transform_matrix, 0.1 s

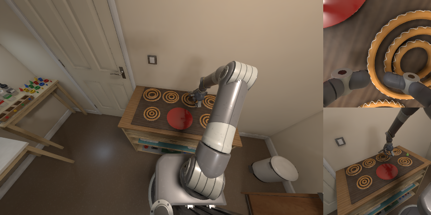R 685 -166 76, 14 2 -99, 98 15 14, 17, tips 0 -22 158, 30 125 157, 0 19 160, -30 125 157. Base. Camera 15 156 871, 61 0 -79, 0 -100 0
matrix: -0.157 0.978 0.136 0.685 0.988 0.155 0.024 -0.166 0.002 0.138 -0.990 0.076; gripper: 0.017; thumb: 0.000 -0.022 0.158; index: 0.030 0.125 0.157; middle: 0.000 0.019 0.160; ring: -0.030 0.125 0.157
base: 0.000 0.000 0.000

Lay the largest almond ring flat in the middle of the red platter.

matrix: -0.105 0.984 0.144 0.686 0.994 0.103 0.017 -0.166 0.001 0.145 -0.989 0.064
